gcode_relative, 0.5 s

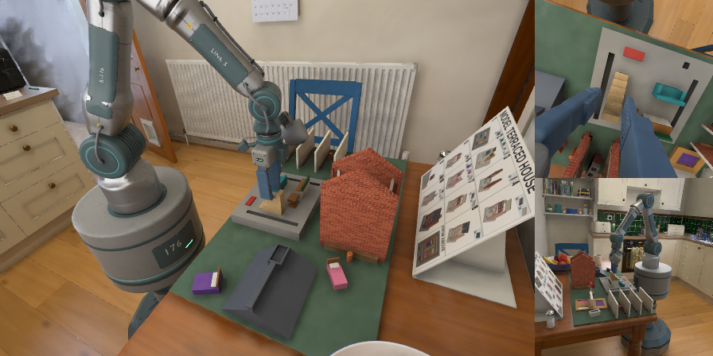R 388 219 868, 0 0 -100, -16 99 0, 36. Base. Camera 774 -278 1341, -52 63 -57, 81 58 -9

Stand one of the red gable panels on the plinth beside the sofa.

G91 G1 X14.7 Y5.0 Z99.0 A0.0 B-0.1 C0.0 S36.2
